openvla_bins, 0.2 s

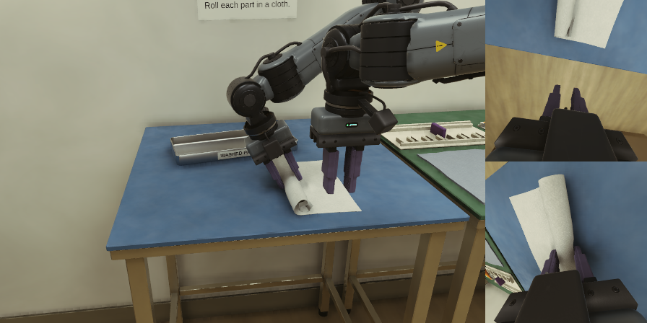R 100 36 855, 45 79 41, -88 46 10, 32. L 156 35 627, 1 91 41, 99 -6 10, 24. Base. Camera 405, -2 -91 -41

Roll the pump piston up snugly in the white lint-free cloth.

128 128 128 127 124 138 55 128 128 128 128 128 128 65 128 128 128
